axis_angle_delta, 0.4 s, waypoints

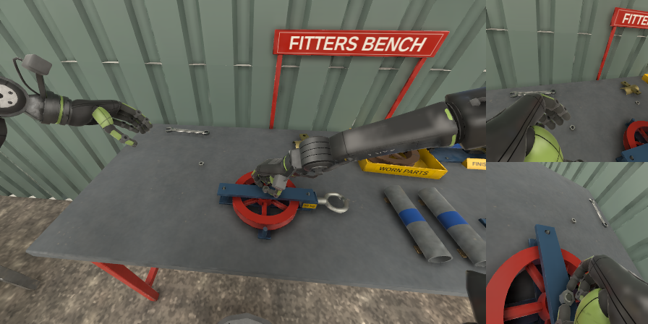R 450 -124 56, -2 1 -100, 79 62 -1, 11, tips 17 28 106, 18 65 108, 6 44 74, -10 40 66, -22 39 59. L 534 210 240, -13 -66 -74, -98 20 -1, 61, tips 15 -9 125, 21 -85 126, 4 -85 125, -12 -85 122, -27 -87 109. Base. Head -7 42. Camera 106 -10 496, 74 -9 -67, -12 -99 0

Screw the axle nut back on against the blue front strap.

right position: 0.1 0.0 0.0; rotation: -0.13 0.05 -0.99 4.1; gripper: 0.7; thumb: 0.1 0.0 0.0; index: 0.1 -0.8 0.0; middle: 0.0 0.0 0.0; ring: 0.0 0.0 -0.1; little: 0.0 0.0 -0.1
left position: 0.0 0.1 0.0; gripper: 6.1; thumb: 0.0 0.0 0.0; index: 0.0 0.0 0.0; middle: 0.0 0.0 0.1; ring: 0.0 -0.1 0.0; little: 0.0 0.1 0.0
base: 0.0 0.0 0.0
head: 0.8 0.4
